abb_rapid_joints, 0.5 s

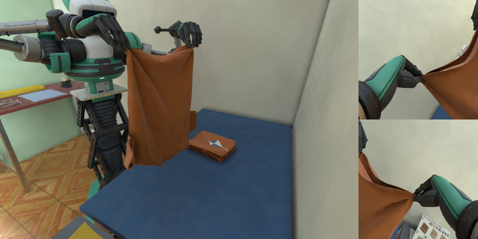R joints 124 66 -108 116 -136 26 -117, 568 -146 556, 64 30 -70, 63 30 71, 0, tips 16 42 125, 22 55 127, 3 45 125, -12 47 122, -27 49 109. L joints 65 58 -41 116 50 -46 33, 569 153 555, 64 -29 -71, -64 30 -71, 0, tips 15 -43 124, 22 -49 125, 5 -50 126, -12 -47 122, -28 -49 109. Torso joints 370. Base. Camera 1094 -450 585, -64 65 -41, 71 70 1
T_ROB_R: MoveAbsJ [123.6,65.8,-108.3,115.7,-135.7,26.1,-117.4], vmax, fine, tool0;
T_ROB_R: g_MoveTo 0.0;
T_ROB_R: Set_thumb [16.0,42.1,125.0];
T_ROB_R: Set_index [22.1,54.5,126.7];
T_ROB_R: Set_middle [3.1,45.3,124.9];
T_ROB_R: Set_ring [-12.3,46.6,121.9];
T_ROB_R: Set_little [-27.4,48.9,108.9];
T_ROB_L: MoveAbsJ [65.3,57.9,-41.0,115.5,49.7,-45.7,32.7], vmax, fine, tool0;
T_ROB_L: g_MoveTo 0.0;
T_ROB_L: Set_thumb [14.6,-42.8,124.3];
T_ROB_L: Set_index [22.0,-49.4,125.4];
T_ROB_L: Set_middle [4.8,-50.3,125.8];
T_ROB_L: Set_ring [-12.4,-47.4,122.0];
T_ROB_L: Set_little [-27.8,-49.3,109.4];
Set_torso [370.0];
Set_base [0.0,0.0,0.0];

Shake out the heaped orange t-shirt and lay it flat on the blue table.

T_ROB_R: Set_thumb [22.6,88.4,94.8];
T_ROB_R: Set_index [18.2,25.1,111.4];
T_ROB_R: Set_middle [5.5,33.2,117.4];
T_ROB_R: Set_ring [-12.3,47.3,121.8];
T_ROB_R: Set_little [-27.0,49.2,108.7];
T_ROB_L: Set_thumb [22.0,-88.0,94.5];
T_ROB_L: Set_index [17.8,-22.8,110.0];
T_ROB_L: Set_middle [5.0,-35.1,116.9];
T_ROB_L: Set_ring [-12.3,-48.1,121.9];
T_ROB_L: Set_little [-27.8,-49.2,109.4];
